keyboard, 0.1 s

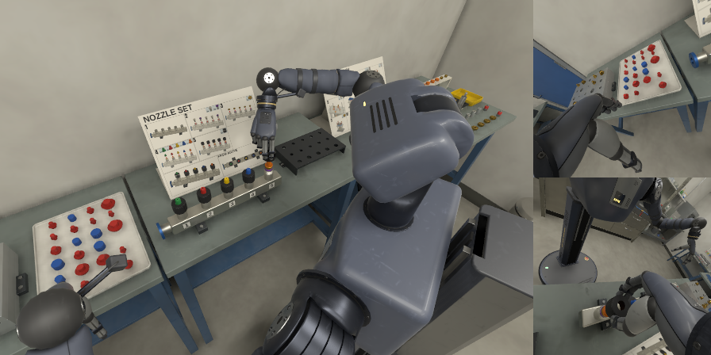R 14 582 715, 1 100 0, -10 0 -99, 33, tips 15 22 124, 24 70 125, 6 70 125, -10 42 56, -22 42 51. L -360 593 208, 0 100 0, 83 0 -56, 96, tips 15 12 123, 21 -106 124, 4 -106 125, -13 -107 122, -28 -104 102. Base. Camera 761, 1 70 71, 100 -1 0

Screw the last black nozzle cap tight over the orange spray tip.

R> f5 x15
